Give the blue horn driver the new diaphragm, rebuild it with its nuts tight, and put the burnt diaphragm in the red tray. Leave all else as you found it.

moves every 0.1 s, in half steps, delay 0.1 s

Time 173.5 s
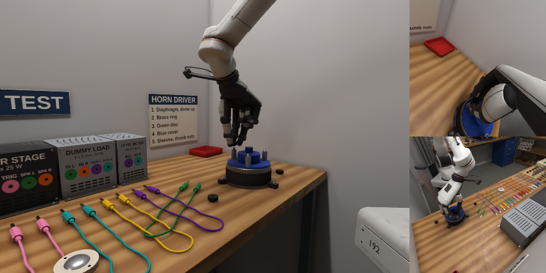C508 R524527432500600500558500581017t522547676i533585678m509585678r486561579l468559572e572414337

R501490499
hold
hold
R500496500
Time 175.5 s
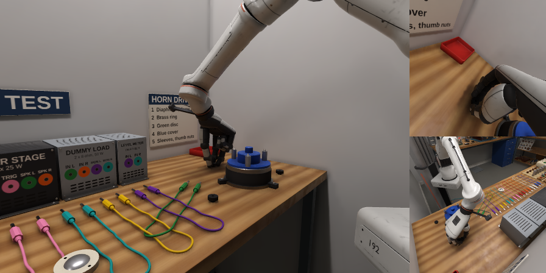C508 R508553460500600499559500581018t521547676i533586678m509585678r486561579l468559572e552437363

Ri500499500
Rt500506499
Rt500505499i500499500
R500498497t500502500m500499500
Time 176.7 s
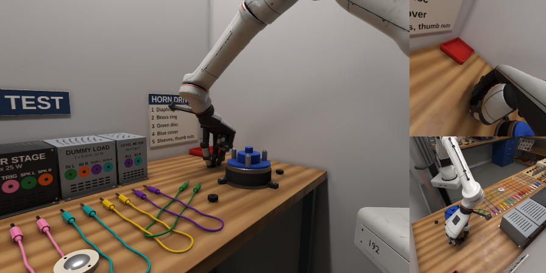C508 R508550460500600500559500581026t521543676i534590678m509590678r486561579l468559572e552436362

R510404485500492500500r500499504l502497505
R519396468500488500500r500497505l501498504
R531406451499486499500r500497505l501498504
R540428432499486499500r500498504
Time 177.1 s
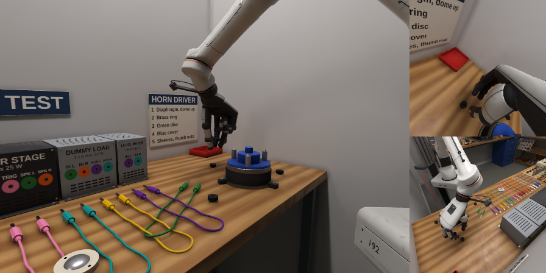C508 R510534458500600500555500583028t521542676i534591678m509592678r486559587l470555579e559426354

R547456419500488500500r500500503l501500502
R550480416500490500500r500501502
R545500425499492499500r500501502l500501502
R531522449
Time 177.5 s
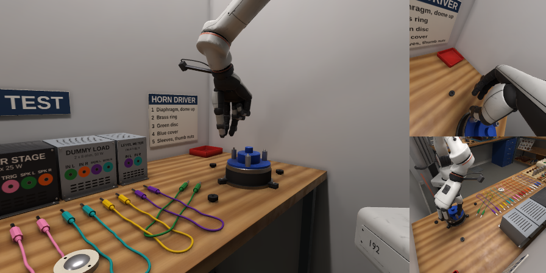C508 R519521443500600501546499589029t521542676i534591678m509592678r486556592l470554583e573414338

R519538468497498500500
R509552486497498500500
R503556494
R501546499
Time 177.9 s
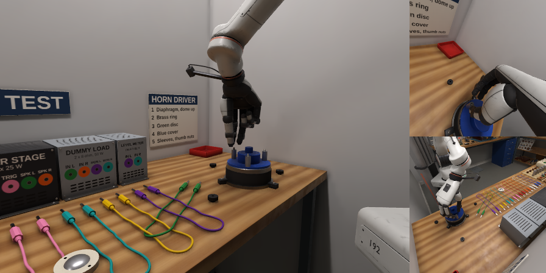C508 R524527433500600500543500590029t521542676i534591678m509592678r486557594l470555585e575412335

R501530499
R501514499
hold
hold
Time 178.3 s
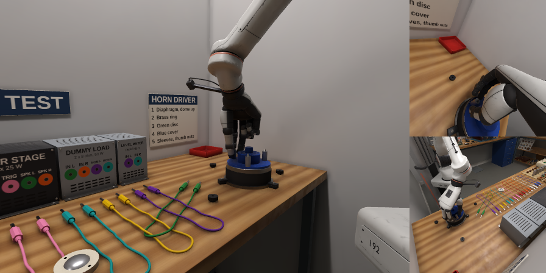C508 R525536432500600500543500590029t521542676i534591678m509592678r486557594l470555585e573414338

hold
Rt500504500i500495500m500495500
hold
Rt500504500i500495500m500495500
Rt500504500i500495500m500495500
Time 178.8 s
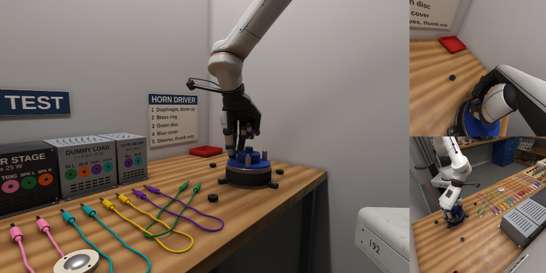C508 R525536432500600500543500590022t521545676i534588678m509588678r486557594l470555585e573414338

Ri500495500m500495500
Rt500504500i500494500m500495500
Rt500504500i500494500m500495500
Rt500504500i500494500m500495500
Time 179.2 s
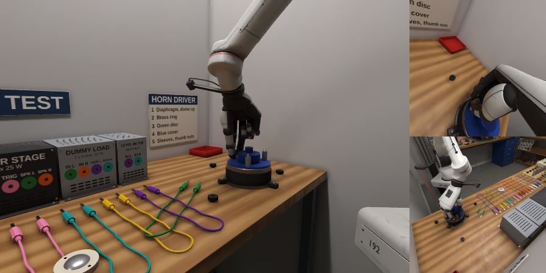C508 R525536432500600500543500590012t521549676i534582678m509582678r486557594l470555585e573414338

Rt500499500i500494500m500499500
Rt500502499i499499499m500498499
Rt501507498i499499499m499497498r500501497l501501497
R500496500t501506499i499501499m499498499r500500496l501501496
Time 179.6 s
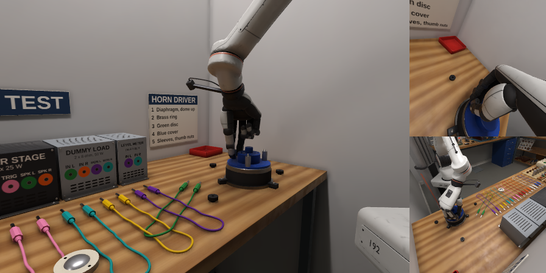C508 R525536432500600500543500590007t521549677i534576678m509579678r486557594l470555585e573414338

R500482500i500499499m500498499r500500496
R501468499i500498499r500500496l500500496
R501458499t500504499r500501496l500501497
R500458500m500497499l500501497
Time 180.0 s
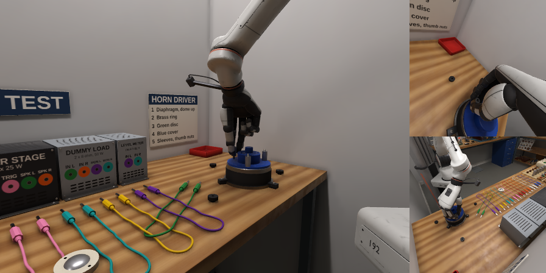C508 R525532433500600500543500590006t522551677i534577678m509579678r486557589l470556580e574413336

R498456507r499501498
R498460518
R497474549
R496496581
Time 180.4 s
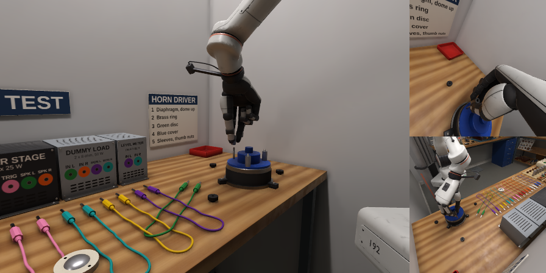C508 R524523434500600500543500590006t522551677i534577678m509579678r486558586l469557577e576412335

R496528589
R496556578r500501498l501500499
R498582557t499505498i499498499
R502596534t499506498m500496498r500501497l500501498
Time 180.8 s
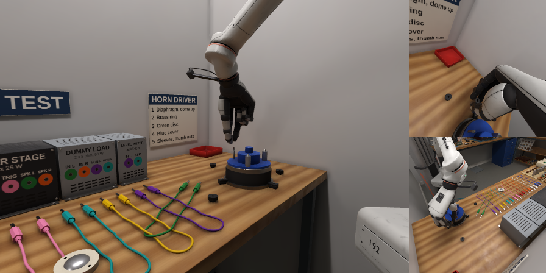C508 R523528452500600498543501590006t522551677i534577678m509579678r486558585l469557577e570418347

R501588513r500502498l500501498
R501572501r500502498
R500548497i500498500
R502532496
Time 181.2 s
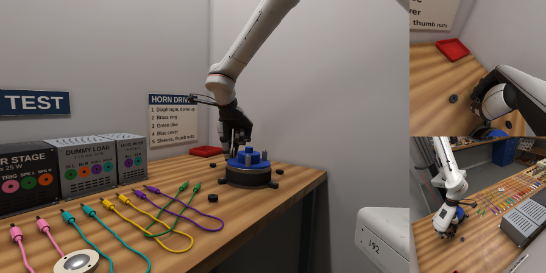C508 R523547457500600499543501590006t521551676i534577677m509579678r486560582l469558575e564425356

R502516496
hold
hold
Rt500503499m500498499
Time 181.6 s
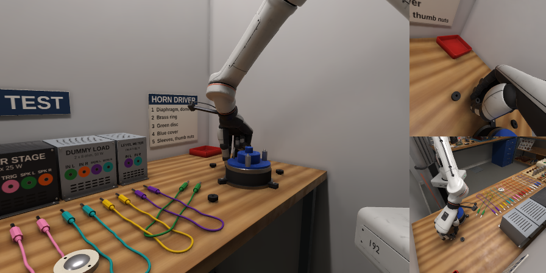C508 R524551457500600500543500590005t521551676i534577678m509579678r486560582l469558574e563426358

Rt500499500i500499500m500499500
Ri500501500m500501500
Rt500499500i500502500m500502500
Rt500498500i500503500m500503500
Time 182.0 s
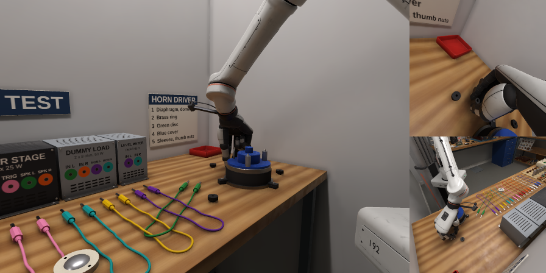C508 R524551457500600500543500590007t521550676i534577678m510579678r486560582l469558574e563426358

Rt500497500i500503500m500503500
Rt500494500i500509500m500507500r500498504l501498503
Rt500497500r500498506l501497504
Rr500500505l501497505
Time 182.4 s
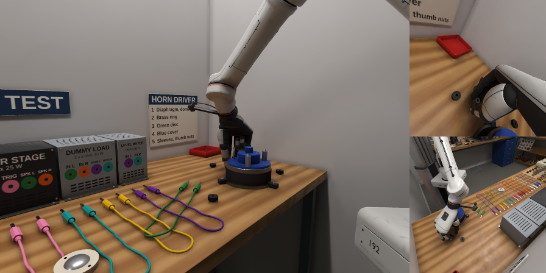C508 R524552457500600500543500590016t521546676i534582678m510584678r486560583l469558575e563427358

Rr499501505l501498504
Rr500500503l500500502
Rr500500503l501500503
Rm499500500r500499502
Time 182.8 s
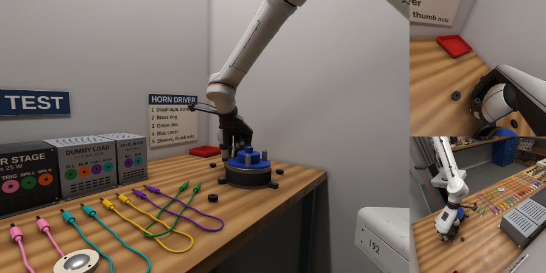C508 R523552457500600500543500590022t521545676i534588678m510588678r486559590l470555581e563427358

Rr500499502l501500502
R501488499r500499502l500501502
R501474499r500499502
R501450499500496500500
R502424496500490500500
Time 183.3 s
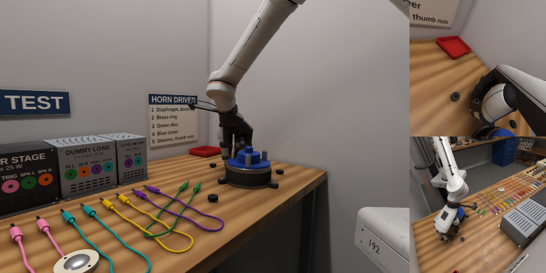C508 R524549457500600500543500590022t521545676i534588678m509588678r486558593l470555584e563426357

R512406486500478500500
R525402474500466500500
R539418457500460500500
R552436445500456500500
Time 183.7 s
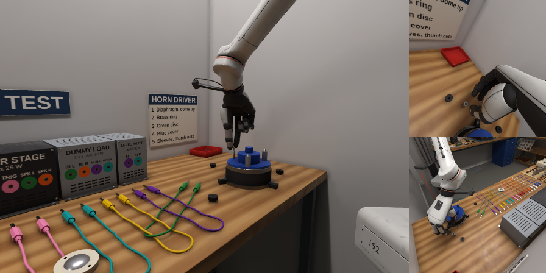C508 R526531454500600500528500596022t521545676i534588678m509588678r486557594l470555585e572417346

R558458434499454501500
R560474429499456501500
R558488431497460500500
R553500434497466500500
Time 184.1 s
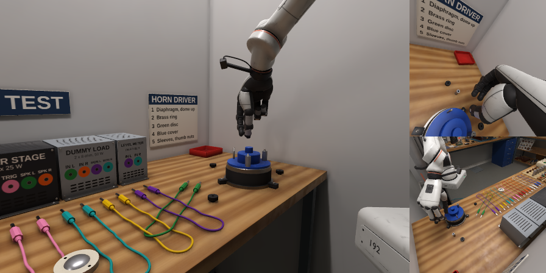C508 R536521443500600501498499600022t521545676i534588678m509588678r486557594l470555585e588409327

R545512440497474500500
R532528458497482500500
R518544475497490500500
R506558489497496500500
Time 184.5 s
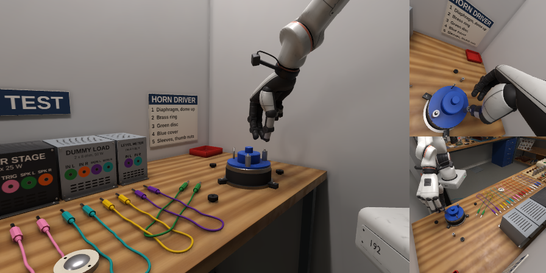C508 R547523428500600501473499596022t521545676i534588678m509588678r486557594l470555585e595407315

R502558496
R500544500
R500526497
R500510497
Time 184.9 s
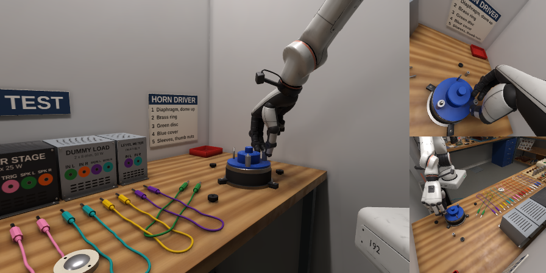C508 R548534427500600500472501596022t521545676i534588678m509588678r486557594l470555585e592408321

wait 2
R500498500
hold
Rt500502500i500498500m500498500
Rt500504500i500495500m500495500
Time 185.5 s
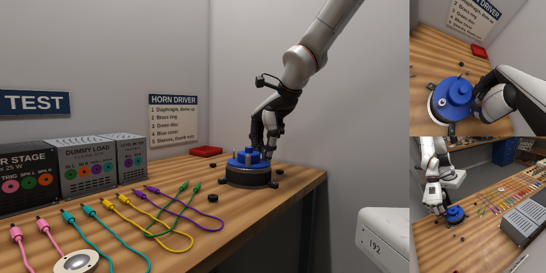C508 R548536427500600500472500596022t521545676i534588678m509588678r486557594l470555585e592408322

Rt500504500m500495500
Rt500504500i500495500m500495500
Rt500504500i500495500m500495500
Rt500504500i500495500m500495500
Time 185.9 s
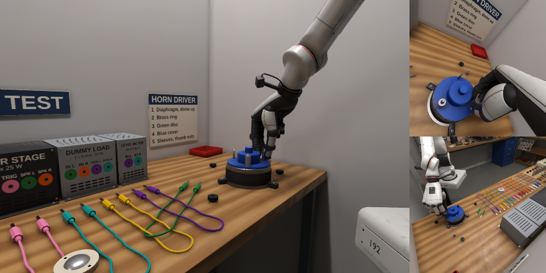C508 R548536427500600500472500596012t521549676i534583678m509583678r486557594l470555585e592408322

Rt500499500i499494500m500495500
Ri499494500m500500499
Rt500504499i499499499m500498499
R501486499t501510498i500500499m500498499r500500496l500501497
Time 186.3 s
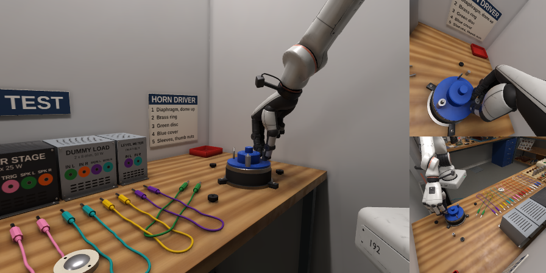C508 R548536427500600500472500596008t521549677i534576679m509579678r486557594l470555585e592408322

R501472499t501507498i500501499l501500496
R500462500t500505499i500498499r500500496l501501496
R500462500r500500496l501501496
R499460501m500497498r500500496
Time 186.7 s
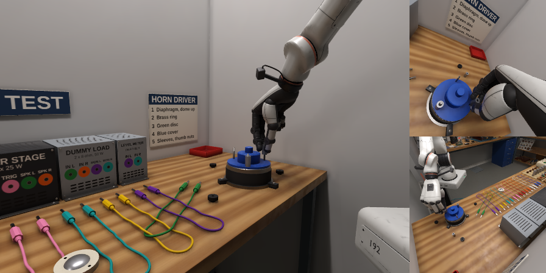C508 R549531427500600500472500596006t522552676i534578678m509579678r486557590l470556581e593408319

R500458506500498500500r500501497l500501497
R504466527500494500500m500497499r500501498
R510482548500492500500r499502498
R515502568500488500500m500497499
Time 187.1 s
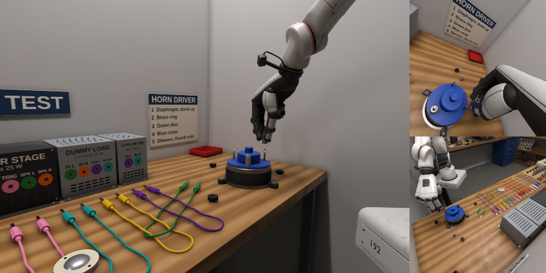C508 R549522431500600500469500595006t522552677i534578678m509579678r486558585l470558577e595407316

R516520575500484500500t500506498l500500499
R518542568500480500500m500496498r500501498l500500498
R517562553501480501500
R512574536503482500500r500501498l501501498
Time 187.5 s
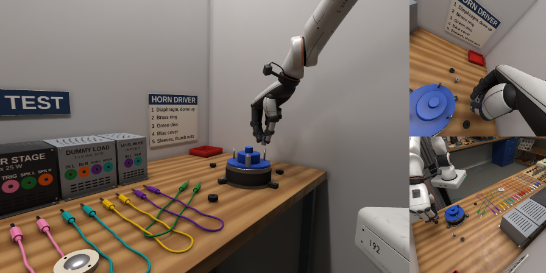C508 R552528446501600499457501590005t522552676i534578678m509579678r486560583l469558575e591409332

R508582520503486500500
R504576507503490500500
R503564500
R501546499
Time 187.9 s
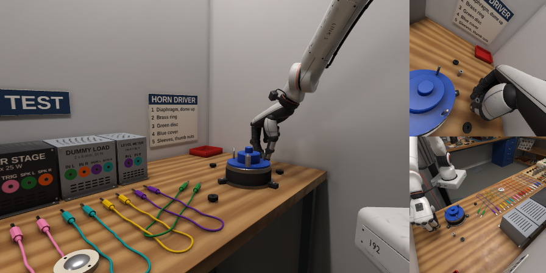C508 R554545451501600499448501585005t522552676i534578678m509579678r486560582l469559574e589414347

R500532497501500501500
R500518497t499505499m500497499
Rt499504499i499499500r500500501l500499501
R500500497r500499501l500499502
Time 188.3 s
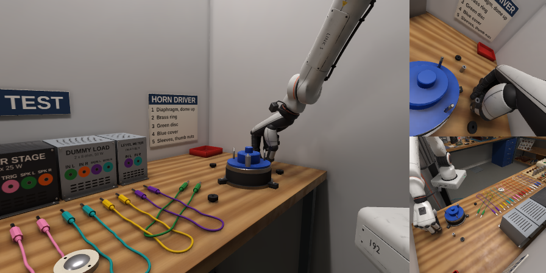C508 R554551451500600500448500585005t522552677i534578678m509579678r486560582l469559574e589416352

hold
Rt499505498i500498499
Rt500503499i500499499m500498499
Rt500500501i500501500m500499500l500500499
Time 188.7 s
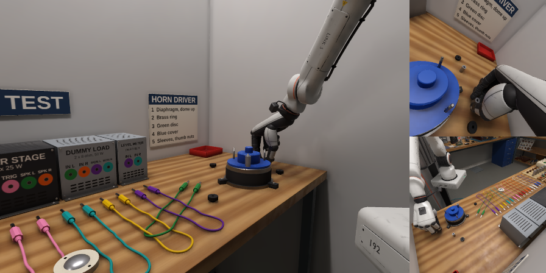C508 R554551451500600500448500585006t522552676i534578678m509579678r486559583l469558576e589416352

Rt500499500m500501500
Rt500498500i500502500m500502500
Rt500498499i500503500m500503500
Rt500497500i500503500m500504500
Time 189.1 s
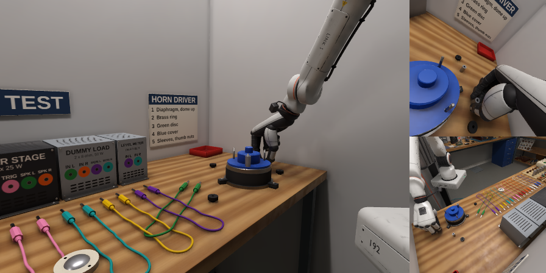C508 R554552451500600500448500585009t522549677i534580678m509580678r486559583l469558575e589416352

Rt500495500i500508500m500508500r500499503l501500502
Rt500497500m500506500
Rl502497505
Ri500501500r500500503l501497505
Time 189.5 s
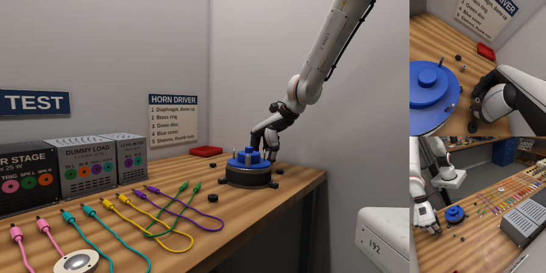C508 R554552451500600500448500585021t521545677i534587678m509587678r486558585l469557577e589416352

Rl501498504
Rr500500503l500500503
Rr500500503
Rr500500503l500500502
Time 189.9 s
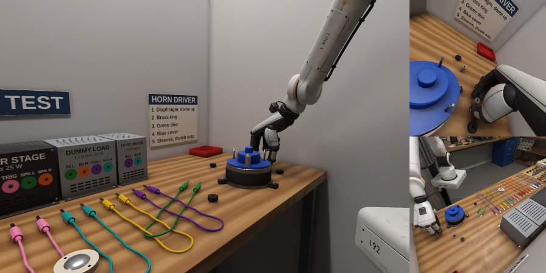C508 R554552451500600500448500585022t521545676i534588678m509588678r486558589l470555582e589416352

R499490499r500500503l500501502
R499476499
R499458499500504500500r500499502
R500450497500512500500
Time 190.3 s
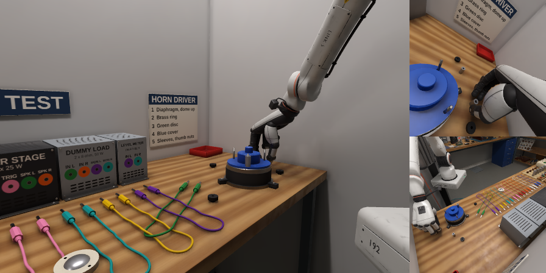C508 R554548451500600500448500586022t521545676i534588678m509588678r486558593l469556584e589416350

R500446497500518500500
R497454494500520500500
R496468493499520499500
R495478494499520499500
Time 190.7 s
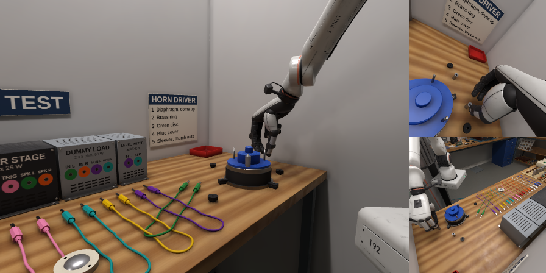C508 R554538450500600500460500592022t521545676i534588678m509588678r486557594l469556585e589412342

R496478496500520500500
R497478494500520500500
R496478493500522500500
R493478493499524499500
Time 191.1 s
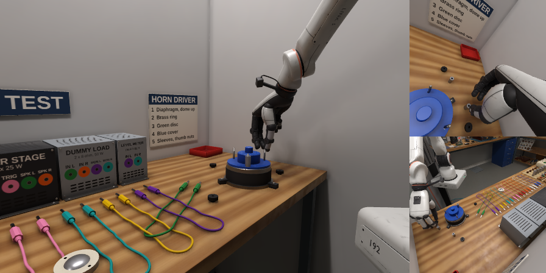C508 R553534449500600500473500596022t521545676i534588678m509588678r486557594l469556585e589411337

R493480490500524497500
R492480488501526499500
R492480488500526500500
R492478488499528499500
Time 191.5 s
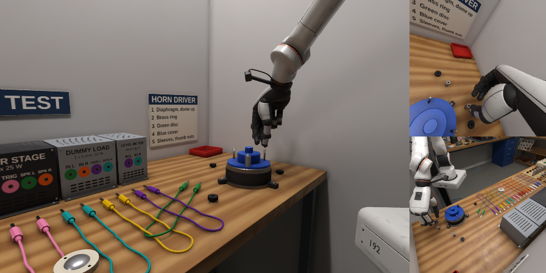C508 R551529447500600500494500600022t521545676i534588678m509588678r486557594l469556585e588410333

R488476481499538499500
R480474473500552497500
R475474465500562497500
R474478464500566497500
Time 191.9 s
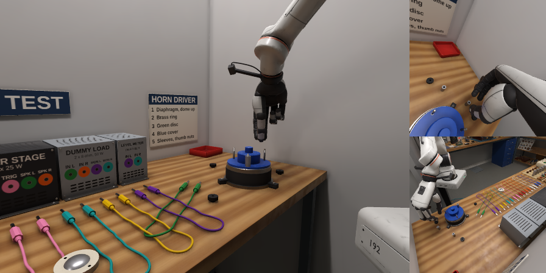C508 R548524443500600500527500596022t521545676i534588678m509588678r486557594l469556585e587409330

R473486460499566499500
R473490457497568500500
R474496455497566500500
R474500453496568498500
